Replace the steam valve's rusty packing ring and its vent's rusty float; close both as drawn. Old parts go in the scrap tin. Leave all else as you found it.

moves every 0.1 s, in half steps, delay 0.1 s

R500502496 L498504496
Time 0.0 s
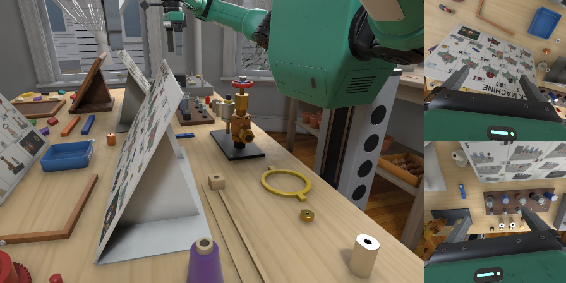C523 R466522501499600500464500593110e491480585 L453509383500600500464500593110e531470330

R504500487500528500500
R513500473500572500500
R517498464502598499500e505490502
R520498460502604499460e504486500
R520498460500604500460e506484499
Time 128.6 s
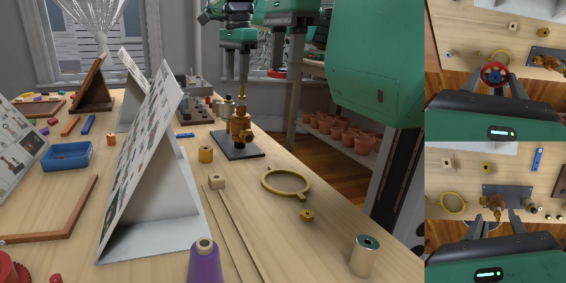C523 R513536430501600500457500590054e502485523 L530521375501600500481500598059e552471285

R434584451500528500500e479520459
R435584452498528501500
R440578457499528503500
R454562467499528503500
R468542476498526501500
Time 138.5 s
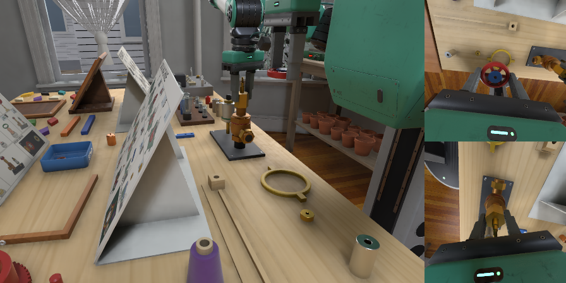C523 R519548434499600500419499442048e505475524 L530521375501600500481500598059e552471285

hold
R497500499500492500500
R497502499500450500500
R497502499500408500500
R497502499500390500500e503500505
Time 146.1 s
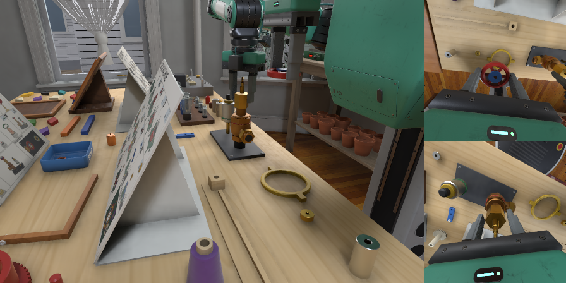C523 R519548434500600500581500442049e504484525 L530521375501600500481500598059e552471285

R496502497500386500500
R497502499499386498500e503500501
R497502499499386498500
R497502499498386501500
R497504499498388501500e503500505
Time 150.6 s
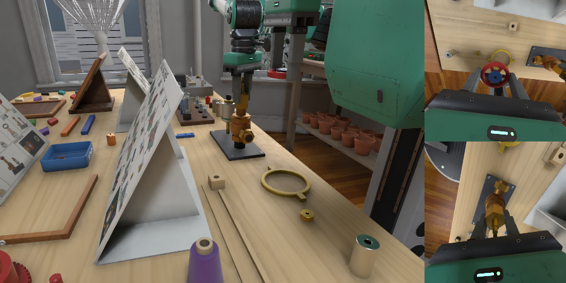C523 R519549434500600500425500434035e505477524 L530521375501600500481500598059e552471285

hold
hold
R497502499500500500514
hold
hold
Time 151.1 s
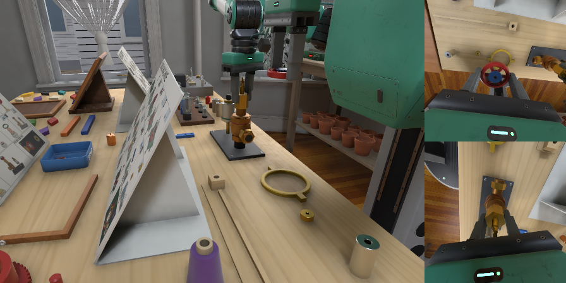C523 R519549434499600500419499442047e505477524 L530521375501600500481500598059e552471285

hold
R499502498499474498500e509480500
R499502498499426498500
R496502497500396500500
R496504497500388500500
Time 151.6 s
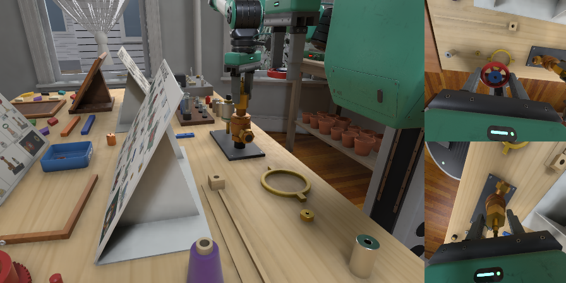C523 R519549434500600500445500416049e505477524 L530521375501600500481500598059e552471285

R497502499500388500500e503500505
R497502499500386500500
R499502498499386498500
R497502499499388498500e503500505
R497502499498388501500
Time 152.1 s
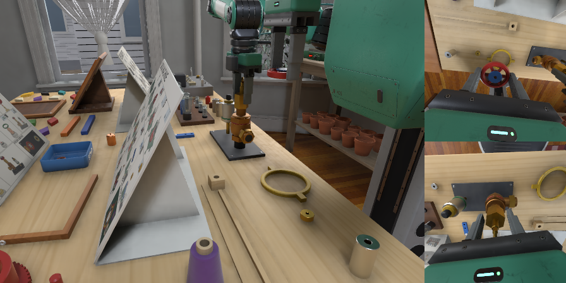C523 R519549434500600500549500413049e504483524 L530521375501600500481500598059e552471285

R497504499498386501500e505496504
R497502499500386500500
R496500497499388498500
R496502497499388498500
R497504499500386500500e502496504
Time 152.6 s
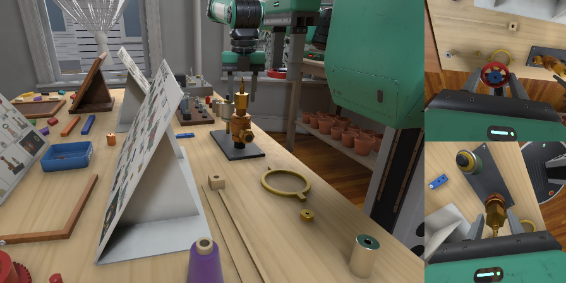C523 R519548434500600500600500503049e503486525 L530521375501600500481500598059e552471285

R497504499500386500500
R499502498500386500500
R499502498499386498500e502498499
R497502499499388498500
R497502499500388500500
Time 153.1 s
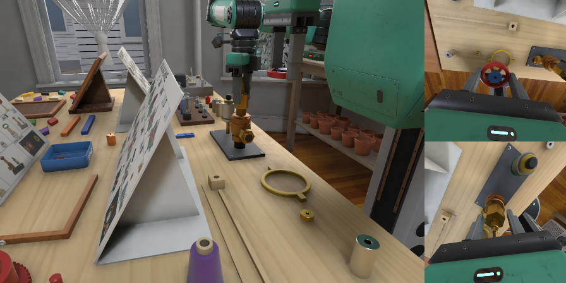C523 R519549434500600500543500590049e503490525 L530521375501600500481500598059e552471285

R496502497500386500500e500496500
R496504497500386500500
R497504499500388500500e501498502
R497502499499388498500
R499500498499386498500e502492499
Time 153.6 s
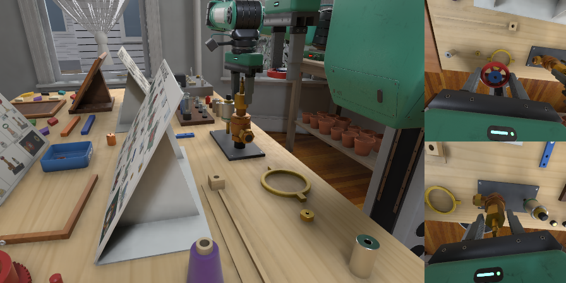C523 R519549434500600500441500580049e502494525 L530521375501600500481500598059e552471285

R499502498500412500500
R496502497500460500500
R496504497500490500460
R497502499500500500460
R499502498500500500464
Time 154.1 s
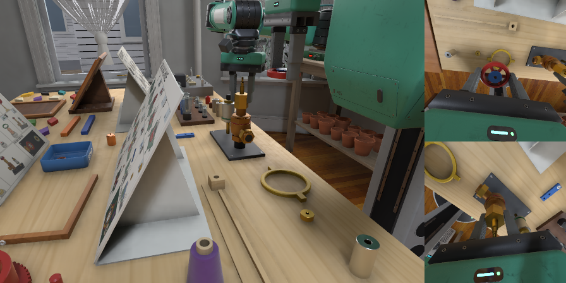C523 R519549434500600500409500541035e502495525 L530521375501600500481500598059e552471285

R497502499
R497502499500526500500
R497502499500574500500
R497502499500604500500e504474500
R497502499500612500500
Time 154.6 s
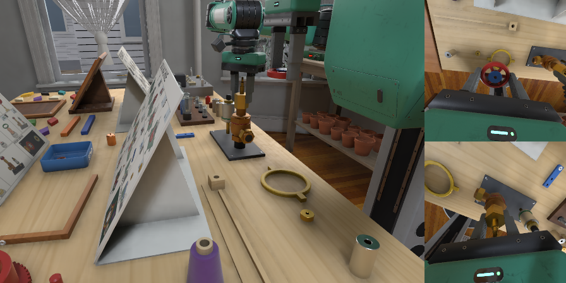C523 R519549434500600500430500571035e502495525 L530521375501600500481500598059e552471285

R497502499502614499500
R497502499502614499500e504472498
R497502499500612500500
R497502499502612499500e504470500
R497502499502614499500
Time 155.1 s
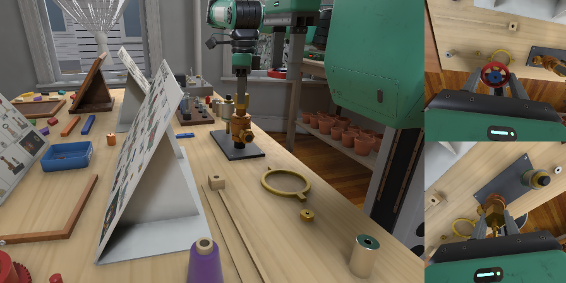C523 R519549434500600499530501595035e503492526 L530521375501600500481500598059e552471285

R497502499502614499500
R497502499502612499500e505470497
R497502499502612499500
R497502499502614499500
R497502499502614499500e506468499
